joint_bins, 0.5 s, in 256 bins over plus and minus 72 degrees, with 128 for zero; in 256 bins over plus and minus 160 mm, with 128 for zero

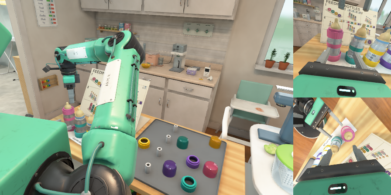R joints 120 -5 -116 70 -51 77 124, 595 126 205, 0 0 -100, 86 50 0, 70. L joints 39 59 -72 133 148 47 88, 544 157 72, 91 -40 -9, -41 -91 -1, 76. Torso joints 617. Base. Camera -109 -344 585, 90 13 -42, 17 -98 6

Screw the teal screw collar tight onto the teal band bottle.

132 153 131 161 118 124 99 162 133 109 124 121 132 138 118 176 128 128 128 128
